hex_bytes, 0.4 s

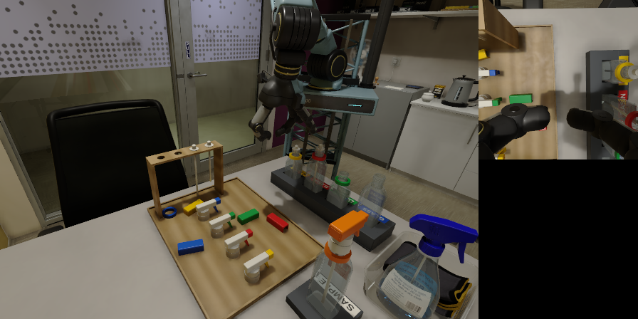R 101 266 650, -7 98 20, 87 -3 49, 17, tips 0 -21 158, 30 124 157, 0 19 160, -30 124 157. Base. Camera 508, 1 47 88, 100 -2 0

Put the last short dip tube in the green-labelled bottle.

B4B3DE85F7B166EBC5E268008057F38008058038007EE7F7800800803800800800
